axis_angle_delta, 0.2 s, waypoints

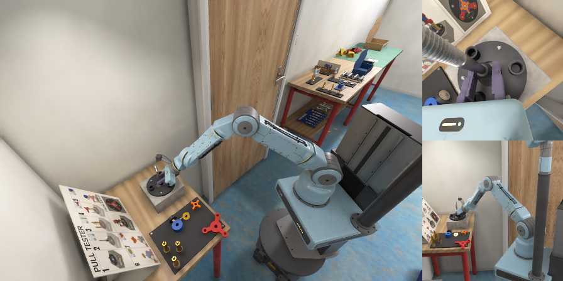R 775 -213 114, 82 -1 -57, -2 -100 0, 26. Base. Camera 625 420 870, -14 -74 -66, -98 20 -2

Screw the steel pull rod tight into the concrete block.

position: -0.1 -0.1 0.0; rotation: 0.00 0.02 -1.00 3.0; gripper: 0.0
base: 0.0 0.0 0.0
